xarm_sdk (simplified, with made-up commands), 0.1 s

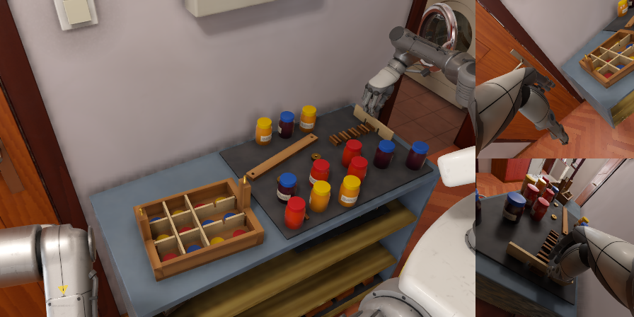R 609 -602 81, 1 6 -100, 19 98 6, 15, tips 16 35 134, 26 66 136, 6 66 136, -11 44 72. L 548 516 265, 0 0 -100, -94 34 0, 104, tips 9 10 133, 25 -112 135, 7 -113 135, -11 -113 131. Base. Camera 18 555 944, 55 -49 -68, -65 -76 2
right.set_servo_cartesian([608.8, -601.5, 81.0, 176.8, 0.0, 169.0])
right.set_gripper_position(121)
right.move_thumb(16.0, 35.1, 134.5)
right.move_index(25.9, 66.1, 135.7)
right.move_middle(6.4, 65.9, 135.8)
right.move_ring(-10.6, 43.8, 71.6)
left.set_servo_cartesian([547.7, 515.9, 265.4, -180.0, 0.1, -110.1])
left.set_gripper_position(850)
left.move_thumb(8.8, 9.9, 133.1)
left.move_index(24.9, -112.5, 134.8)
left.move_middle(6.5, -112.6, 135.3)
left.move_ring(-11.3, -113.2, 131.3)
base.move(0.0, 0.0, 0.0)

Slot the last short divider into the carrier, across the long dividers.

right.set_servo_cartesian([609.5, -600.8, 81.0, 176.9, 0.0, 169.0])
right.set_gripper_position(125)
right.move_thumb(16.0, 34.5, 134.7)
right.move_index(25.9, 66.3, 135.8)
right.move_middle(6.4, 66.0, 135.8)
right.move_ring(-10.6, 43.8, 71.7)
left.set_servo_cartesian([547.7, 515.6, 265.5, -180.0, 0.1, -110.1])
